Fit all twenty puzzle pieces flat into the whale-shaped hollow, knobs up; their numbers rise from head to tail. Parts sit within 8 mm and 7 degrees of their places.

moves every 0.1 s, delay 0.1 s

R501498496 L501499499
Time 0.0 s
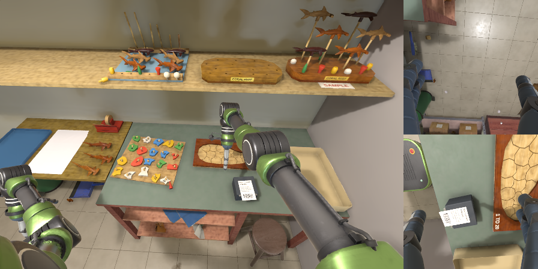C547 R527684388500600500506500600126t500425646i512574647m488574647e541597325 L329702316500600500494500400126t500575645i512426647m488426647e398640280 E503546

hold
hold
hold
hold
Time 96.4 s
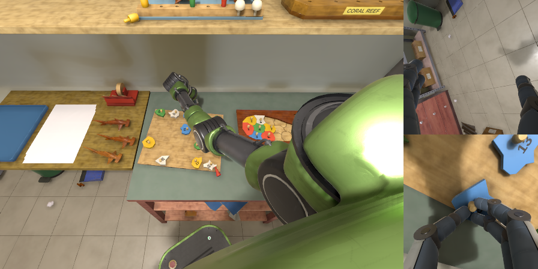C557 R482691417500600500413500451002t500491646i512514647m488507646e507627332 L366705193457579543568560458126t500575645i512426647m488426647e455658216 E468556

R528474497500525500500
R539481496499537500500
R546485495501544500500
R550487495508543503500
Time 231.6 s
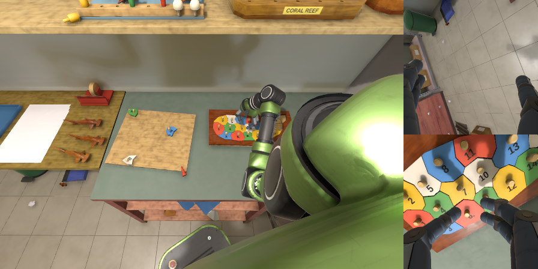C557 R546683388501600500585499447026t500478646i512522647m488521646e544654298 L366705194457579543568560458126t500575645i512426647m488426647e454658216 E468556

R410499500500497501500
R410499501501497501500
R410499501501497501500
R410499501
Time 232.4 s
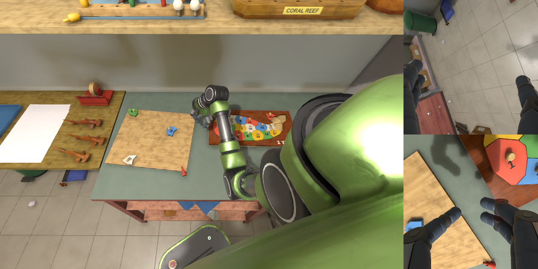C557 R491683389500600500588499452026t500478646i512522647m488521646e529652302 L366705194457579543568560458126t500575645i512426647m488426647e455658216 E468556

R411508500
R416512500501498501500
R424515500
R440515500
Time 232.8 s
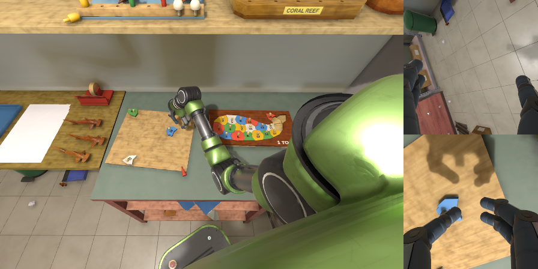C557 R464687390500600500588500453026t500478646i512522647m488521646e519648307 L366705194457579543568560458126t500575645i512426647m488426647e455658216 E468556

R457513500
R475508500
hold
hold
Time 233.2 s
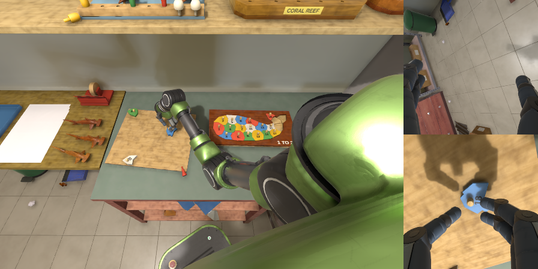C557 R453690390500600500589500454026t500478646i512522647m488521646e515646309 L366705194457579543568560458126t500575645i512426647m488426647e455658216 E468556

R499500499500499500500
hold
hold
R502502498t500504500i500495500m500496500
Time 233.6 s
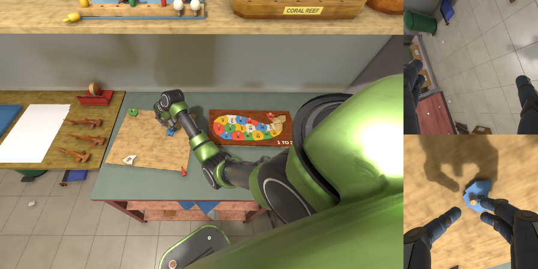C557 R453690390500600500589500454026t500478646i512522647m488521646e514646309 L366705194457579543568560458126t500575645i512426647m488426647e455658216 E468556

R503504498t500505500
R503509497t500505500i500495500m500496500
R502512498t500505500i500494500m500496500
R501514499t500505500i500495500m500496500
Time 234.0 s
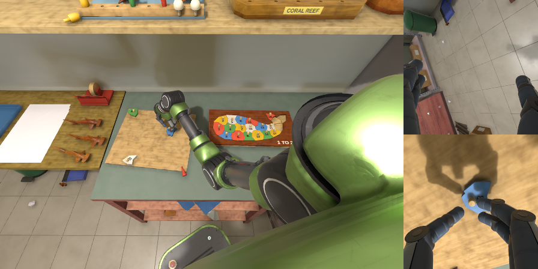C557 R453693389500600500589500454016t500483646i512516647m488517646e515646308 L366705194457579543568560458126t500575645i512426647m488426647e455658216 E468556

R501513499t500505500i500494500m500496500
R501509499t500505500i500494500m500496500
R501505499t500505500i500494500m500496500
Rt500500499i500499500m500496500
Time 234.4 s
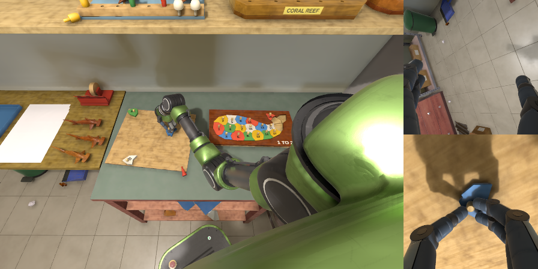C557 R453696389500600500589500454006t500488646i512511647m488512646e515647308 L366705194457579543568560458126t500575645i512426647m488426647e455658216 E468556

Rt500499499m500495500
Rm500495500
Rm500495500
Ri500497499m500500499
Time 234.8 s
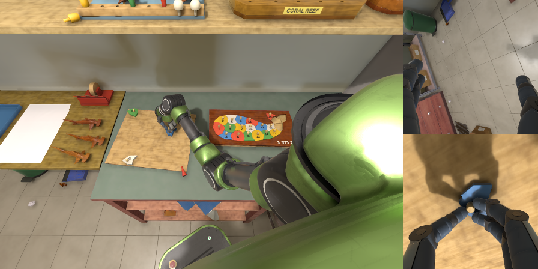C557 R453696389500600500589500454005t500487645i512511647m488507647e515647308 L366705194457579543568560458126t500575645i512426647m488426647e455658216 E468556

Rt500502499i500496498m500500499
R501498500i500496499
R501490500
R501479500
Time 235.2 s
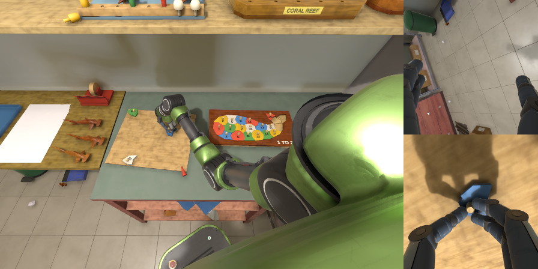C557 R453696389500600500589500454004t500487645i512511647m488507646e515647308 L366705194457579543568560458126t500575645i512426647m488426647e455658216 E468556

R502469500t500502500
R506465500500501500500
R519468502500503500500
R535474504499506500500
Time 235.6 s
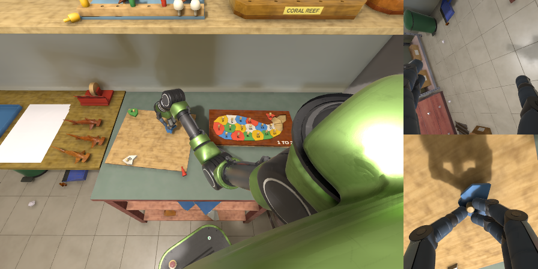C557 R456685390500600500588500453004t500487645i512511647m488507646e515646309 L366705194457579543568560458126t500575645i512426647m488426647e455658216 E468556

R554481507499509500500
R569486509499512500500
R580490511499515499500
R586494511499516499500
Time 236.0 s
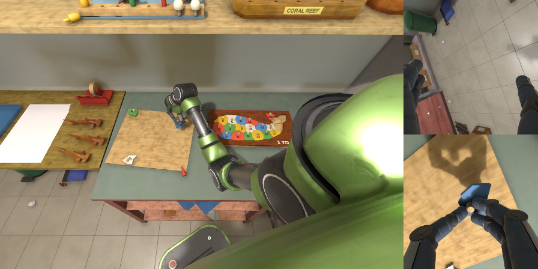C557 R473681392500600500583500444004t500487645i512511647m488507646e522649307 L366705194457579543568560458126t500575645i512426647m488426647e455658216 E468556

R589496512499517499500
R590498512499518499500
R590499512499518499500
R590500512499518498500
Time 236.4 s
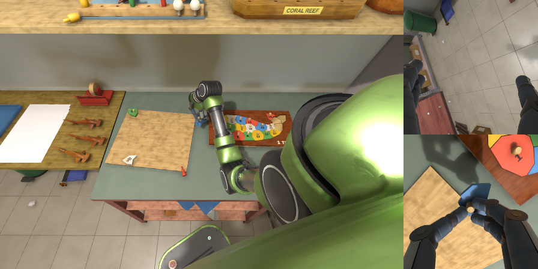C557 R503681397500600498569499428004t500487645i512511647m488507646e531651305 L366705194457579543568560458126t500575645i512426647m488426647e455658216 E468556

R590499512499518498500
R590500512500519498500
R590499512500519499500
R590499512500519499500
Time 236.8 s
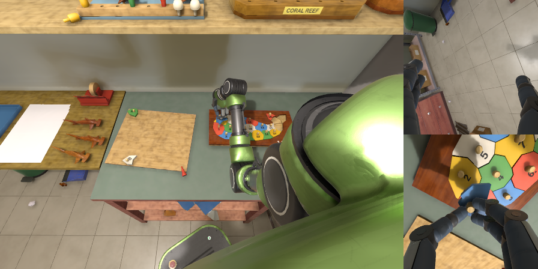C557 R527681401501600498556498417004t500487645i512511647m488507646e538651305 L366705194457579543568560458126t500575645i512426647m488426647e455658216 E468556

R590499512500518498500
R591499512499518498500
R590499512500517498500
R590500511500517498500
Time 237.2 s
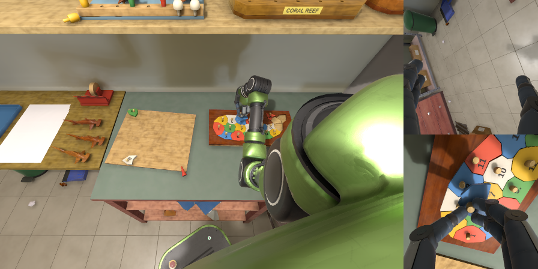C557 R558681405501600497537496407004t500487645i512511647m488507646e546649309 L366705194457579543568560458126t500575645i512426647m488426647e454658216 E468556

R590501511500516498500
R589502511499516498500
R585504511500515499500
R578506510500513499500
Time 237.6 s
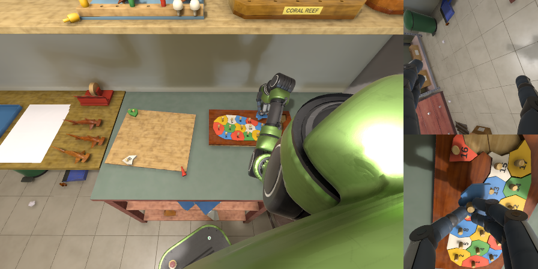C557 R582682409502600496523495403004t500487645i512511647m488507646e555645315 L366705194457579543568560458126t500575645i512426647m488426647e454658216 E468556

R564511507500510499500
R549516505500508499500
R530520503
R516522501
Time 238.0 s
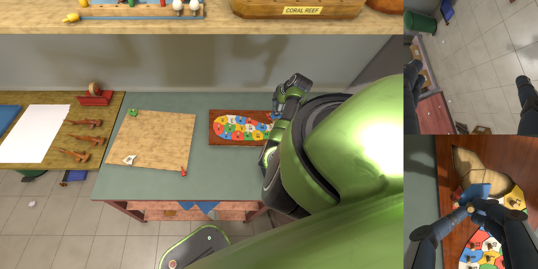C557 R599686411502600495513495401004t500487645i512511647m488507646e563640319 L366705194457579543568560458126t500575645i512426647m488426647e454658216 E468556

R505517500
hold
hold
hold
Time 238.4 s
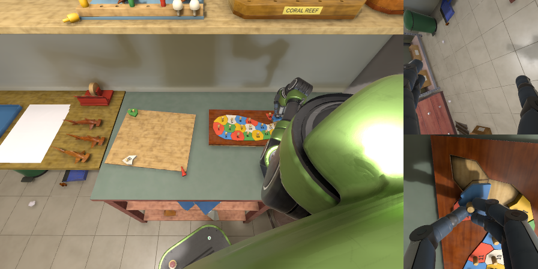C557 R601691411502600495512495401004t500487645i512511647m488507646e563640319 L366705194457579543568560458126t500575645i512426647m488426647e454658216 E468556

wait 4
R500498498
R499498498
hold
hold
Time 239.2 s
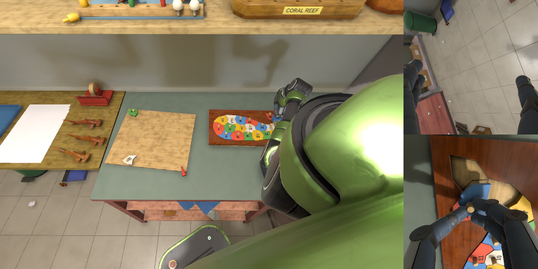C557 R600691411502600495512495401004t500487645i512511647m488507646e563640319 L366705194457579543568560458126t500575645i512426647m488426647e454658216 E468556

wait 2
R501498498500499500500
R501499497500498500500
R502500497
R501501497
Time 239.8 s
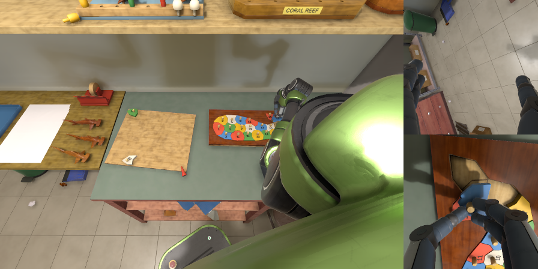C557 R601691411502600495514495401004t500487645i512511647m488507646e563640319 L366705194457579543568560458126t500575645i512426647m488426647e454658216 E468556

R500503498
R500504498
R500505499
R500506499
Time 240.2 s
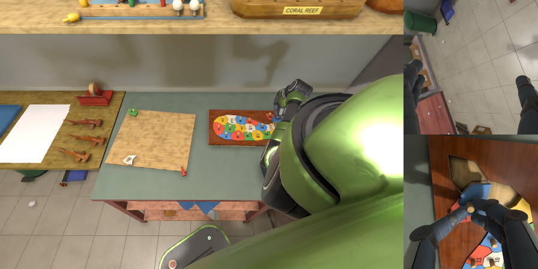C557 R601692410502600495514495401004t500487645i512511647m488507646e563641319 L366705194457579543568560458126t500575645i512426647m488426647e454658216 E468556

R500506499500499500500
R499507499
R499506499
R499506499
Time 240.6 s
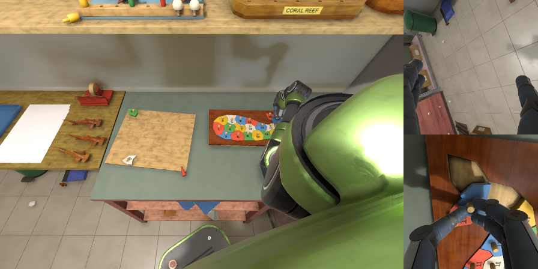C557 R601695411502600495515495401004t500487645i512511647m488507646e563640319 L366705194457579543568560458126t500575645i512426647m488426647e454658216 E468556

R499504498503500501500
R500502498505500502500
R500500498505500502500
hold
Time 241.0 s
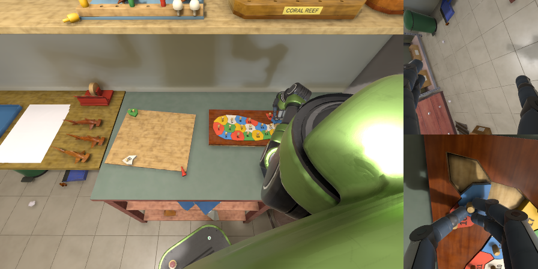C557 R601696410501600498515498401004t500487645i512511647m488507646e563642317 L366705194457579543568560458126t500575645i512426647m488426647e454658216 E468556

hold
R500499498501500500500
hold
hold
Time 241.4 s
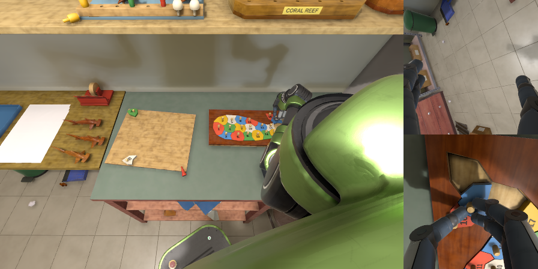C557 R601696410500600500515500401004t500487645i512511647m488507646e563642317 L366705194457579543568560458126t500575645i512426647m488426647e454658216 E468556

hold
Ri500498499
Rt500501500i500499500
Rt500499500i500501500m500501500
Rt500498500i500502500m500503500
R500500499500499500500t500496500i500504500m500504500
R500498499t500495500i500505500m500505500
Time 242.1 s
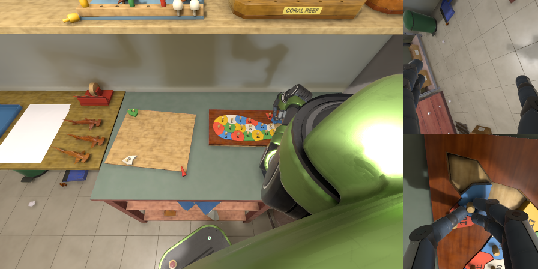C557 R601696410500600500515500401008t500485645i512512647m488509646e563642316 L366705194457579543568560458126t500575645i512426647m488426647e454658216 E468556

R500492499t500492500i500510500m500511501
R500484499t500494500i500508499m500510501
R500476499i500505499m500508501
R500471499
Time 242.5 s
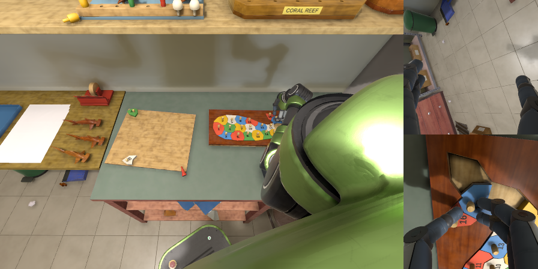C557 R601692410500600500516500401024t500478645i512521647m488519646e563642317 L366705194457579543568560458126t500575645i512426647m488426647e454658216 E468556

R500472499m500502500
R500476499500501500500
R500484499m500501500
hold
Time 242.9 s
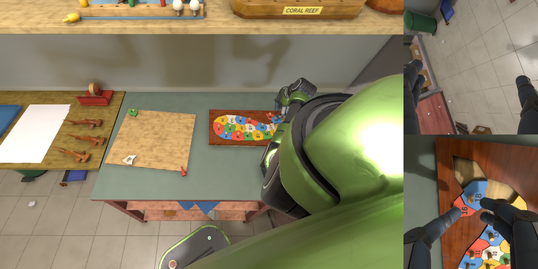C557 R601685410500600500515500401026t500478645i512521647m488521647e563641317 L366705194457579543568560458126t500575645i512426647m488426647e454658216 E468556

hold
hold
hold
hold
B503505500
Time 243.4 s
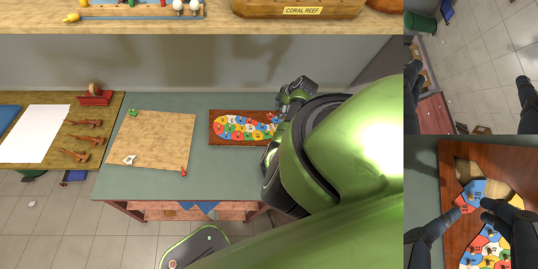C557 R601684410500600500515500401026t500478645i512521647m488521647e564641317 L366705194457579543568560458126t500575645i512426647m488426647e454658216 E468556

B508513500
B514522500
B520531500
B525540500
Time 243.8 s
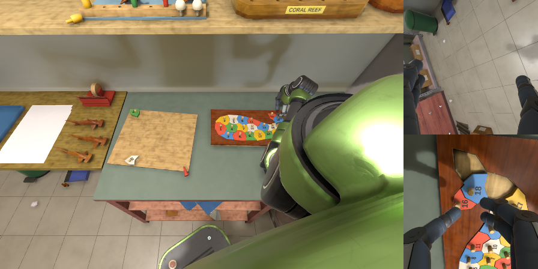C557 R600684410500600500515500401026t500478645i512521647m488521647e562642317 L365705193456579543568560458126t500575645i512426647m488426647e452658216 E468556

R497499499500500500500 B530547500
B533552500
B536556500
B537559500
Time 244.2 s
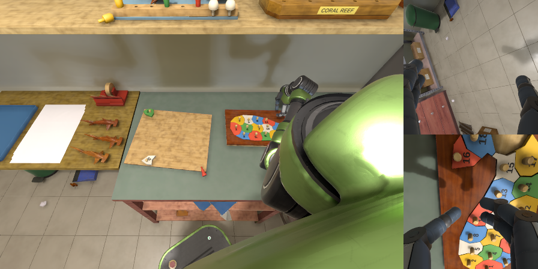C557 R600684410500600500515500401026t500478645i512521647m488521647e563641317 L366705194457579543568560458126t500575645i512426647m488426647e454658216 E468556

B538560500
B537559500
B536557500
B534553500
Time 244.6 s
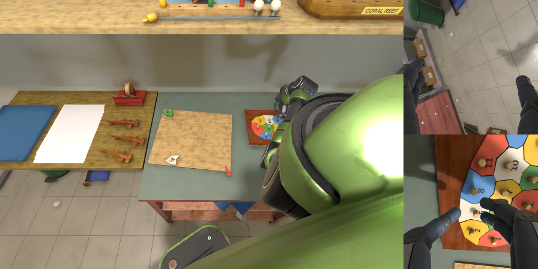C557 R601684410500600500515500401026t500478645i512521647m488521647e564641317 L366705194457579543568560458126t500575645i512426647m488426647e455658216 E468556

B531548500
B527542500
B522535500
B517526500
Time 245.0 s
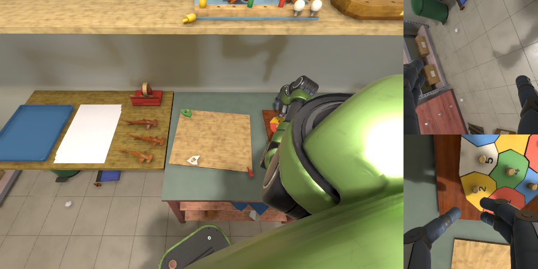C557 R601684410500600500515500401026t500478645i512521647m488521647e563641317 L367705193457579543568560458126t500575645i512426647m488426647e453658216 E468556

B511517500
hold
hold
hold
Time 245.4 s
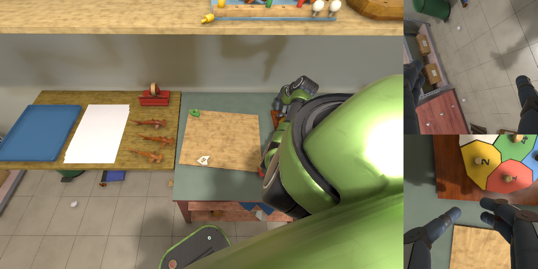C557 R602684410500600500515500401026t500478645i512521647m488521647e565641317 L367705193457579543568560458126t500575645i512426647m488426647e455658216 E468556

R494500501500492500500 B500501500
R481498502500482500500
R466496503500467500500
R456495504500454500500
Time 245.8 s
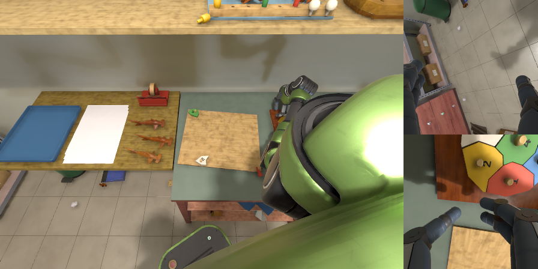C557 R598684411500600500524500403026t500478645i512521647m488521647e562641318 L366705194457579543568560458126t500575645i512426647m488426647e454658216 E468556

R452496505500445500500
R451496506500439501500
R450495506500437501500
R450494505501436501500
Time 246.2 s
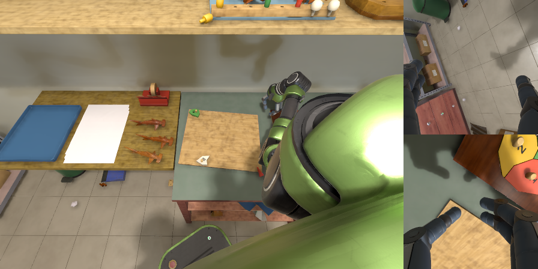C557 R584684412501600499573499431026t500478645i512521647m488521647e561638323 L366705194457579543568560458126t500575645i512426647m488426647e454658216 E468556

R450493505502436500500
R451493504505436499500
R450493503514441494500
R449493502525445490500
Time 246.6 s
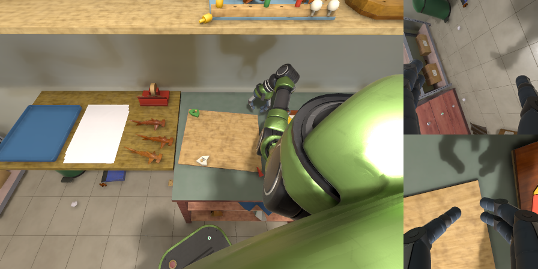C557 R569682414502600503600499492026t500478645i512521647m488521647e558634329 L366705194457579543568560458126t500575645i512426647m488426647e454658216 E468556

R449493501532449486500
R451492501534450483500
R455493500531449479500
R459494500527448475500
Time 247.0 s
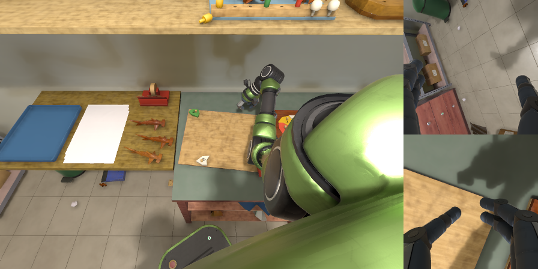C557 R554680416506593536588478542026t500478645i512521647m488521647e548644319 L366705194457579543568560458126t500575645i512426647m488426647e454658216 E468556

R464495501522447471500
R467496501518447469500
R470497501513447467500
R472498501508446466500
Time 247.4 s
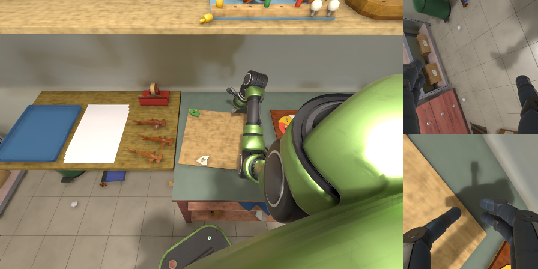C557 R543679417504579561543444571026t500478645i512521647m488521647e541648312 L366705194457579543568560458126t500575645i512426647m488426647e455658216 E468556

R473499502502446465500
R473500503497446465500
R471501504492446466500
R470503504487447467500
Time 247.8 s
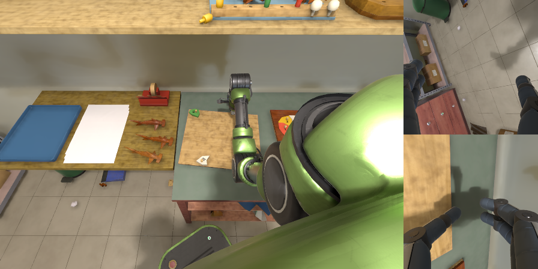C557 R533679418496578562469440573026t500478645i512521647m488521647e536647314 L366705194457579543568560458126t500575645i512426647m488426647e455658216 E468556

R467503504481447469500
R464503505476448471500
R460504507469451476500
R456505508464455480500
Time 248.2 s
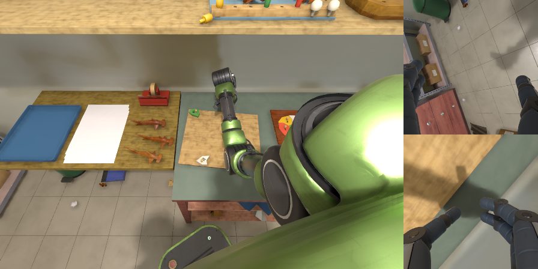C557 R524680420493590544423467555026t500478645i512521647m488521647e528641323 L366705194457579543568560458126t500575645i512426647m488426647e455658216 E468556

R455506508464458485500
R454507507469458488500
R453510505479453491500
R451513504489446495500
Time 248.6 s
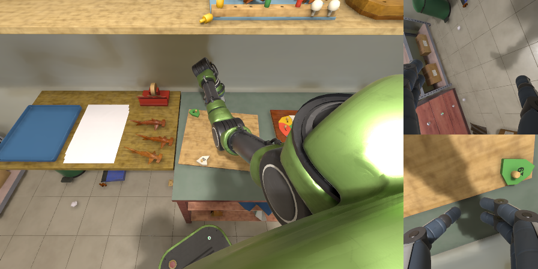C557 R509683422499600504401498513026t500478645i512521647m488521647e518624339 L366705193457579543568560458126t500575645i512426647m488426647e455658215 E468556

R450515503496443498500
R452516503499445499500
R459514503501455500500
R469512503501466500500
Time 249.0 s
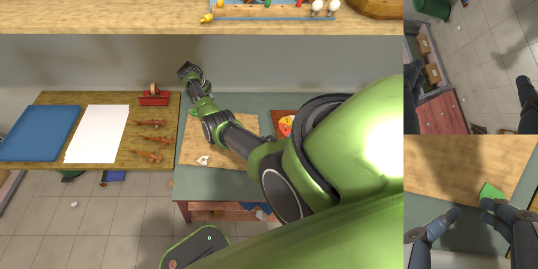C557 R495687423500600499407500463026t500478645i512521647m488521647e511625336 L366705193457579543568560458126t500575645i512426647m488426647e455658216 E468556

R481507502501479501500
hold
hold
hold
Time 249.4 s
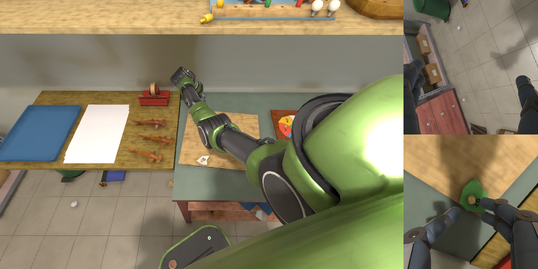C557 R489690424500600500419500442026t500478645i512521647m488521647e510626335 L366705193457579543568560458126t500575645i512426647m488426647e455658216 E468556

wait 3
R501500500
R502500500
hold
hold
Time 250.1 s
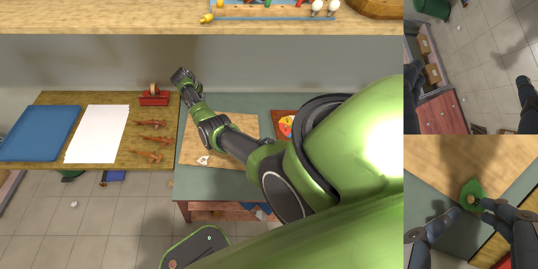C557 R489690424499600500419499441026t500478645i512521647m488521647e510626335 L366705193457579543568560458126t500575645i512426647m488426647e455658216 E468556

hold
R501505498500500499500t500504500i500496500m500496500
R501510498t500505500i500495500m500495500
R501514498t500505500m500495500
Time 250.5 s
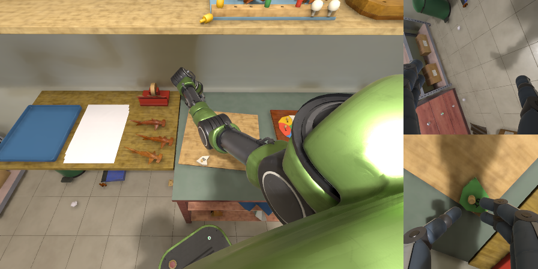C557 R489692424500600500419500441021t500480645i512519647m488518647e510626335 L366705193457579543568560458126t500575645i512426647m488426647e455658216 E468556

R501514498t500505500i500495500m500495500
R501511498t500505500i500495500m500495500
R500508499t500505500i500495500m500495500
Rt500505500i500495500m500495500
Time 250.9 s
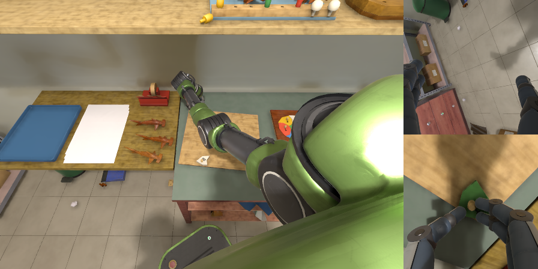C557 R489696423500600500419500441010t500486645i512513647m488513647e510625335 L366705193457579543568560458126t500575645i512426647m488426647e455658216 E468556

Rt500505500i500495500m500495500
R501500499t500501500i500499500m500495500
Rt500499500m500495500
Rt500503499i500498499m500499499
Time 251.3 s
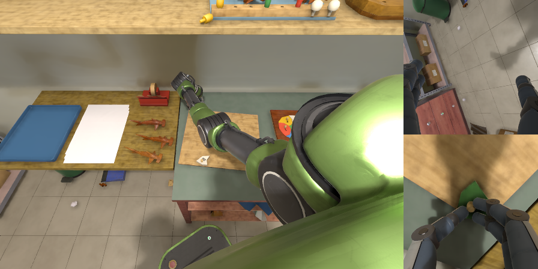C557 R489696424500600500419500441005t500488646i512512647m488507647e510625336 L366705193457579543568560458126t500575645i512426647m488426647e455658216 E468556

Rt500505499i500496499m500499499
hold
Rt500503499
R500498499
R500490499
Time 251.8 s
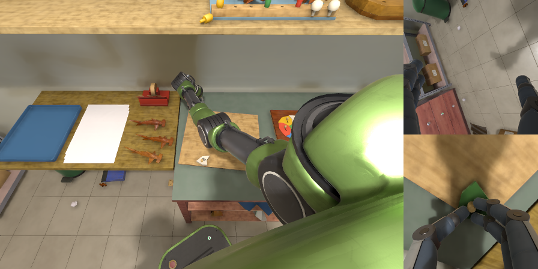C557 R489696424500600500419500441003t500489646i512512647m488507646e510625335 L366705193457579543568560458126t500575645i512426647m488426647e455658216 E468556

R500479499
R501469499
R501462499
R501459498
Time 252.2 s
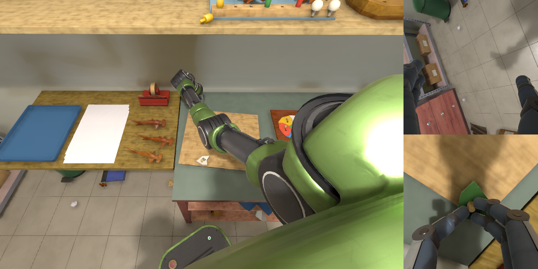C557 R489690423500600500419500441003t500489646i512512647m488507646e510626334 L366705193457579543568560458126t500575645i512426647m488426647e455658216 E468556

R501459498
R500462499
R500467499
R500477499
